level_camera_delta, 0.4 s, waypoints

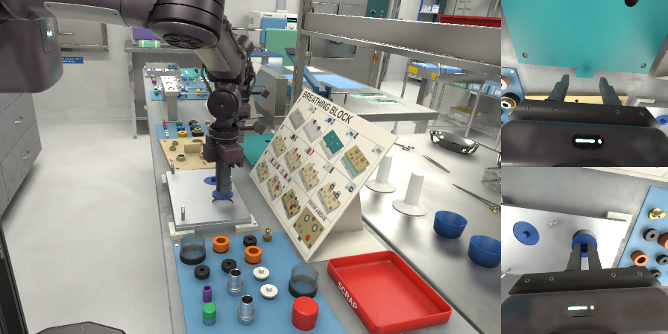R -44 402 781, 0 100 0, 48 0 -88, 12. L -20 404 1170, 0 100 0, 28 0 -96, 56. Base. Camera 1321, 2 40 92, 100 -6 0

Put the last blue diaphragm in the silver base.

R501516501501500501488 L500500501500500499500 B500500500
